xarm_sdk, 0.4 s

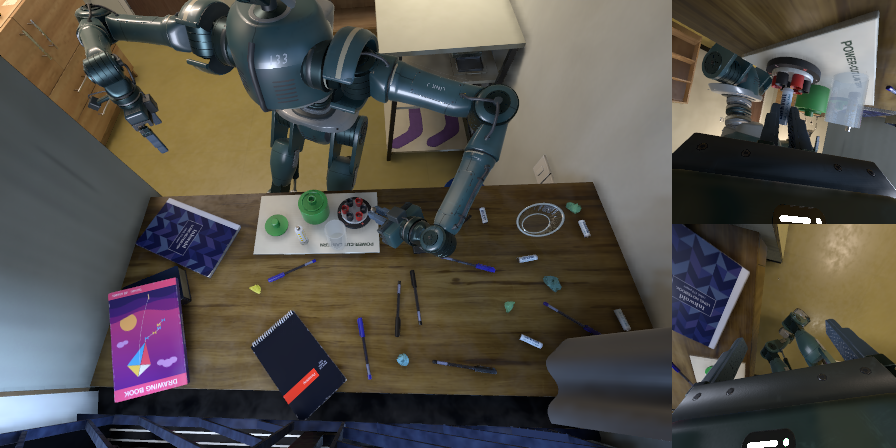R 315 -282 202, 1 0 -100, -65 -76 -1, 110. L 263 366 96, -31 -81 -49, 93 -36 0, 13. Base. Camera 633 494 839, -36 -26 -90, -43 90 -9
right.set_servo_cartesian([315.0, -281.9, 201.6, -179.6, -0.1, -40.9])
right.set_gripper_position(850)
left.set_servo_cartesian([263.0, 365.7, 96.4, -179.5, 60.4, 69.5])
left.set_gripper_position(99)
base.move(0.0, 0.0, 0.0)

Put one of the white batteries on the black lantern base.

right.set_servo_cartesian([315.2, -281.8, 201.7, -179.5, -0.1, -40.8])
left.set_servo_cartesian([250.7, 323.0, 96.0, -179.1, 59.9, 69.8])
left.set_gripper_position(0)
base.move(-0.2, 0.2, 0.0)
